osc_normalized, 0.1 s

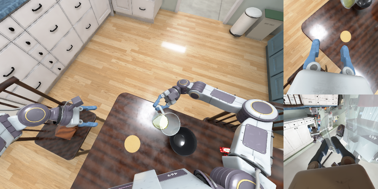R 332 -111 959, -41 91 -2, -88 -40 -25, 2. L 338 168 1007, -1 -61 -79, -100 1 0, 55. Base. Head -12 68. Camera 216 -12 1448, 37 -8 -93, -21 -98 0

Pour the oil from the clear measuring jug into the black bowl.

[-0.035, -0.039, 0.010, 0.038, -0.059, 0.045, 0.99, 0.000, 0.000, 0.000, 0.000, 0.000, 0.000, -0.53, 0.000, 0.000, 0.000, 0.000, 0.000]
